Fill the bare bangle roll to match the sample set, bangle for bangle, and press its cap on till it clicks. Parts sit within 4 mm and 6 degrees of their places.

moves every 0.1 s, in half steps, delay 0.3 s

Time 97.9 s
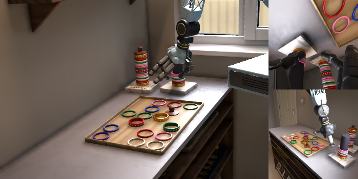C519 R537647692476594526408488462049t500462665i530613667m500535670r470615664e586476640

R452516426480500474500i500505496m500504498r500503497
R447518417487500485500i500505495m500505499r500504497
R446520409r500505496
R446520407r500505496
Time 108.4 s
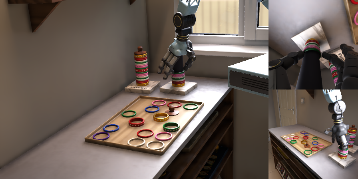C519 R546644712489597523410500457056t500459667i530596676m500539671r470595676e586478644

R458510410483494490500i500514490r500512490
R452512407494492495500i500511492r500510492
R448514403498494500500
R446514407498494500500i500503497e466502451
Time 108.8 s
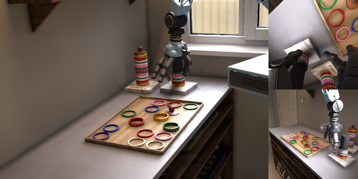C519 R541645694498600503411500454073t500450676i530613666m500546678r470614665e582479641

R448514409500492500500e462506449
R446514407500492500500e466506451
R444514409500494500500i500504496e466510453
R441516413500494502500e464512453
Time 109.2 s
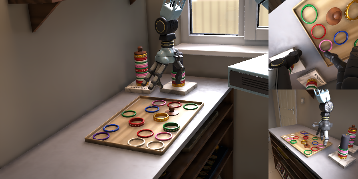C519 R530648674500600500414500449074t500450676i530623659m500547678r470624657e574480632

R442516411498492502500e464514453
R442516411498492500500e464516453
R441516413500494500500
R439518414500494502500
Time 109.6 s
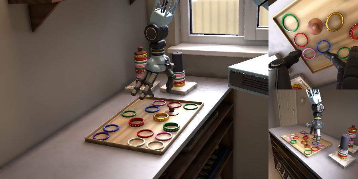C519 R515652651500600500417500444074t500450676i530622660m500547678r470624657e564483618

R439518412500492502500
R441516417500492500500
R446516425500494500500
R455514438
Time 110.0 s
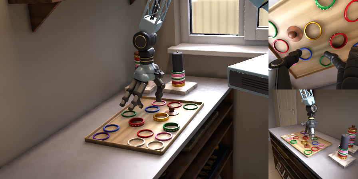C519 R504655634500600500419500441074t500450676i530622660m500547678r470624657e558486610

R468510455500496502500
R481506470e490510481
R491502485e495504490
R498500498e500502498
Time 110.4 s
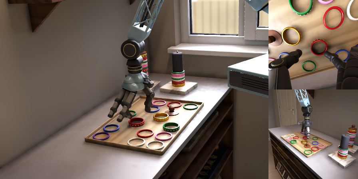C519 R492659618501600500422501437074t500450676i530622660m500547678r470624657e551491600

Re502500502
hold
hold
hold
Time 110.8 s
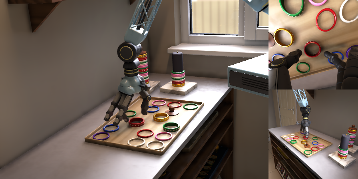C519 R489660614500600500423500436074t500450676i530622660m500547678r470624657e550492597

hold
R502518500
R502536498
R502536500
R502524500
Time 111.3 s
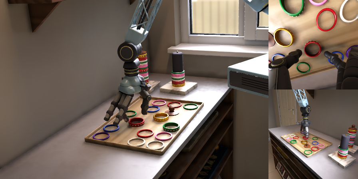C519 R489660614500600500423500436074t500450676i530622660m500547678r470624657e550492597

hold
hold
Rm500501501
Rt500504497i500503497m500496495
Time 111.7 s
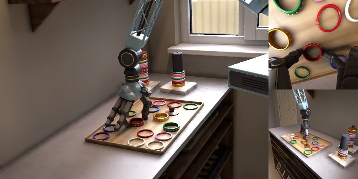C519 R490666614500600500423500436073t500450676i530622660m500547677r470624657e547496598

Rt500505494m500494492
Rt500505494
Rt500505493m500496493
Rt500502502i500503497m500497502
R500500500t500503503i500499501m500493502r500496504
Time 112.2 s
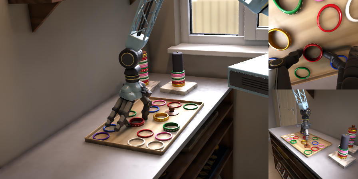C519 R490667614500600500423500436065t500453673i530621660m500542672r470624657e546497598

Ri500496503r500492507
R500498500t500505498i500494505m500492497r500491507
R502496500t500506497i500494505r500492506
R502492500i500493505r500494504
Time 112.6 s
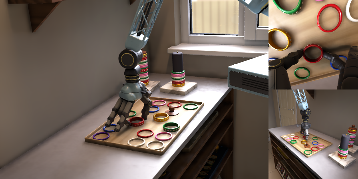C519 R490667614500600500423500436064t500454672i530620661m500542672r470624658e546497598

R500486500i500496503r500492505
R500480500i500497502r500492505
R500478500i500497502r500492505
R500478500i500498501r500493504
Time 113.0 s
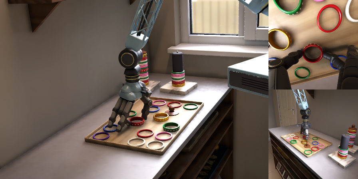C519 R490666614500600500423500436063t500455671i530612667m500541670r470613666e547496598

R500482500i500498501
Ri500498501r500496502
Ri500497502r500497501
Ri500496502
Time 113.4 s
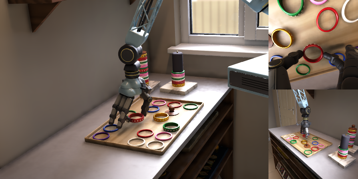C519 R490661614500600500423500436063t500455671i530609669m500542670r470604672e550493598

hold
R502488504
R505468508498496500500i500497501
R514446523498492500500i500496502e535464509
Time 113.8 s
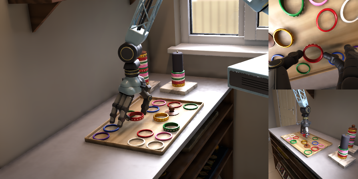C519 R490660614500600500423500436063t500455671i530605671m500542670r470600674e550493597

R524430546500488500500e549454518
R533428561500484500500e555452533
R540434574500482498500
R541442578500484498500
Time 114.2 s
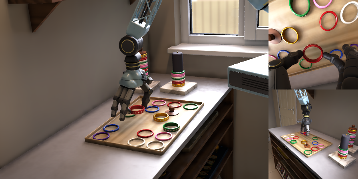C519 R492652618500600500426500433063t500455671i530601673m500542670r470600674e554488599

R541448580500484500500
R545452584500484500500
R545456586500484498500
R545460584500484498500
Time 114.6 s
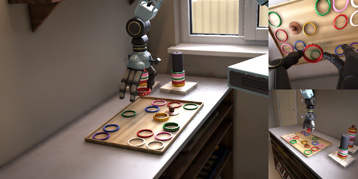C519 R500638633500600500435500424063t500455671i530600674m500542670r470600674e567478607

R545462586500484498500
R546462588500484498500
R546466588500482500500e538486529
R546470588500482500500
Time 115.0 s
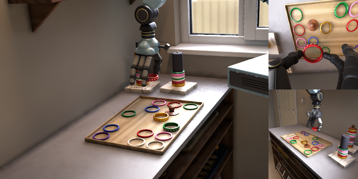C519 R511627654500600500447500415063t500455671i530600674m500542670r470600674e580472618

R546470590502484500500
R548472591502484498500
R548476591500484498500
R546480590500484500500
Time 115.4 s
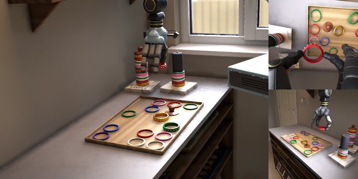C519 R520621672500600500457499410063t500455671i530600674m500542670r470600674e587470624

R546482592500484500500
R548484591500484500500
R548486593502484500500
R547492586502486498500e513510533
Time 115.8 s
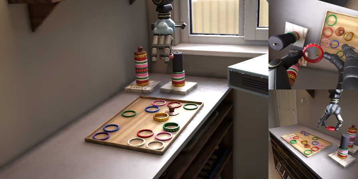C519 R531616692500600500469500405063t500455671i530600674m500542670r470600674e594469632

R540494576500488498500e507510531
R529498557500490500500
R523500540502492500500
R512500523502496500500
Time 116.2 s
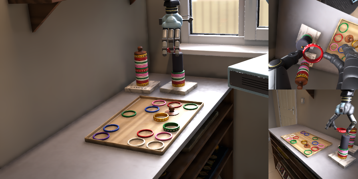C519 R541614711500600500480500402063t500455671i530600674m500542670r470600674e598471641

hold
R500500500
hold
hold
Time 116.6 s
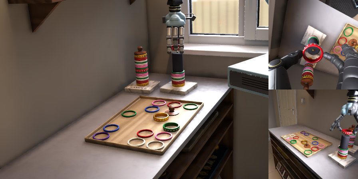C519 R545614719500600500485500401063t500455671i530600674m500542670r470600674e600472646

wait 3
R502516498
R502532496
R502538498
R500536500
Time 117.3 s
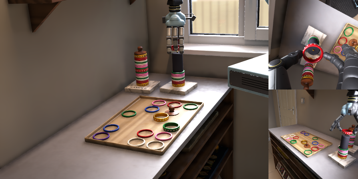C519 R545614719500600500485500401063t500455671i530600674m500542670r470600674e600472645

R500542500
R500550500
R502556500
R502554500
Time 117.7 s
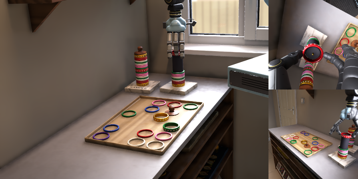C519 R545621718500600500485500401063t500455671i530600674m500542670r470600674e598475649

R500554500e478524520
R500550500e478524518
R500540500e485520515
R500526500t500503499m500495499
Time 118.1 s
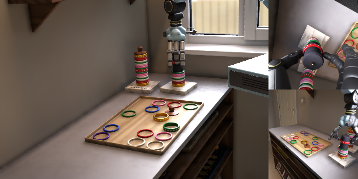C519 R545633718500600500485500401063t500455671i530600674m500542670r470600674e594480654

R500512500t500501500m500498500
R500504500t500500501m500500501
Rt500499502m500501502
Rt500499502m500501502
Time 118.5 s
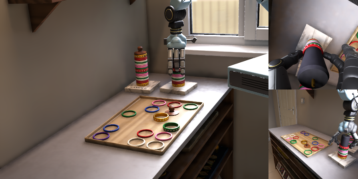C519 R545642718500600500485500401063t500455671i530600674m500542670r470600674e591484657

Rt500499503m500501503
Rt500497505m500503505
Rt500497504i500504498m500504505r500505498
Rt500498502i500514491r500513492
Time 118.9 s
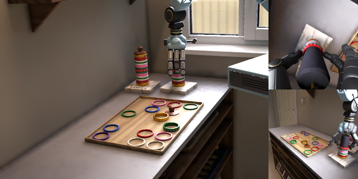C519 R545642718500600500485500401067t500453672i530600674m500544672r470600674e590484658

Ri500516490r500518488
Ri500516489r500516489
Ri500512491r500513491
Ri500509493r500507495
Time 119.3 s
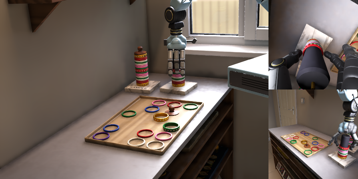C519 R545642718500600500485500401074t500450676i530604672m500548677r470604671e590484658

Rr500504497
Rr500502498
R504498498
R521498492
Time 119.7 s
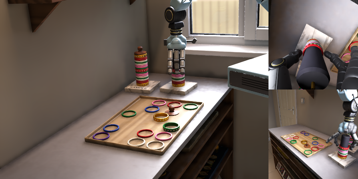C519 R545642718500600500485500401074t500450676i530623658m500548678r470623659e590484658

R537496487500502500500r500503497
R542498482500516500500
R536500479500530500500t500502499i500500499m500497498r500503497
R526502474500536500500t500505494m500493493
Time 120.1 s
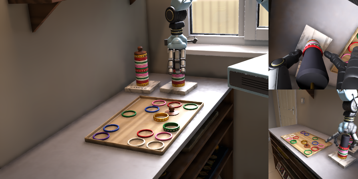C519 R548642717500600500485500401074t500450676i530624657m500548678r470622660e593483657

R525504472500538500500t500505493i500501499m500494492
R521506470500538500500t500505493m500495493
R515506469500538500500t500504493m500498495
R513506467498538500500t500502499i500498502m500497499r500503497
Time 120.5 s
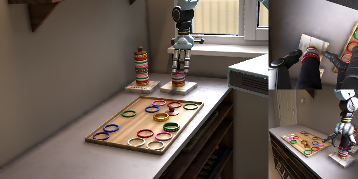C519 R555642712500600500463500407065t500453674i530624657m500542674r470621660e594479653

R511508469498536500500t500500499i500499500m500500498e482496476
R509510467500536500500t500501500m500499499e478496476
R505508464500538498500t500503501i500497502m500494498r500502498
R505508466500538498500t500500498i500501499m500501500r500504496
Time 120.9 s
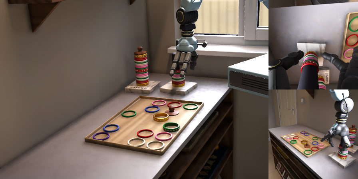C519 R558643706500600500441500419057t500458667i530625657m500539668r470621660e592478649

R503510466500538500500i500501500r500505496
R501510466500538500500
R501510466500536500500i500501500
R499510466498536500500r500504496
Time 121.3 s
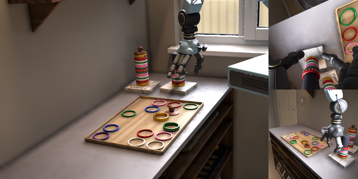C519 R560645699500600500420500440052t500460668i530623658m500536667r470619662e588477644

R499510466498538500500
R497510468500538500500
R497512466500536500500r500504496
R497512466500536500500
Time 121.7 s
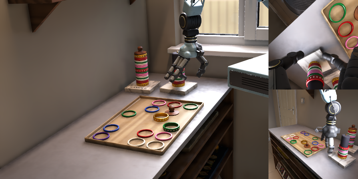C519 R560648690500600500405500469057t500459665i530624658m500539667r470622659e584477639

R497510468500538500500e478504474
R495510465500538500500e476504474
R495512465500538500500e478504476
R495512467500538500500e480506478
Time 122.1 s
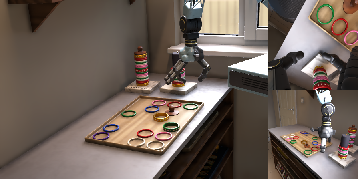C519 R559650684500600500400500494057t500459665i530623658m500539667r470622660e581477636

R495512467498536500500e482506478
R493510467500536500500
R493510467500538500500
R493512467500538500500
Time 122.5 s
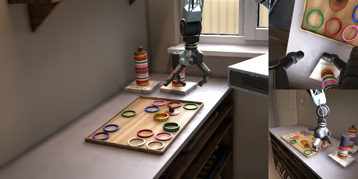C519 R558653677500600500403500524057t500459665i530623658m500539667r470622660e576478630

R493512467500536500500
R491510467500536500500
R491510465500538500500
R493512467498538500500
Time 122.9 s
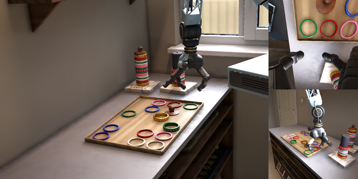C519 R557655669500600500414500550057t500459665i530623658m500539667r470622660e572479625

R493512469498538500500
R491512469500536500500
R489512467500536500500e480508474
R491512467500538502500e480508474
